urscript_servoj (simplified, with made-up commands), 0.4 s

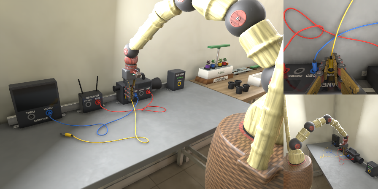R joints -10 43 18 72 -1 44 10, 737 128 63, 5 0 -100, -2 100 0, 12. Torso joints 286. Base. Camera -187 670 529, 76 -52 -39, -55 -83 2
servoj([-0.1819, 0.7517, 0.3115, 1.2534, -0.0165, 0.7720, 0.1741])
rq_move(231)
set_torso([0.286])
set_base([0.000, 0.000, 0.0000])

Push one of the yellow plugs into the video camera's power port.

servoj([-0.1797, 0.7914, 0.2900, 1.1978, -0.0273, 0.7875, 0.1853])
rq_move(255)
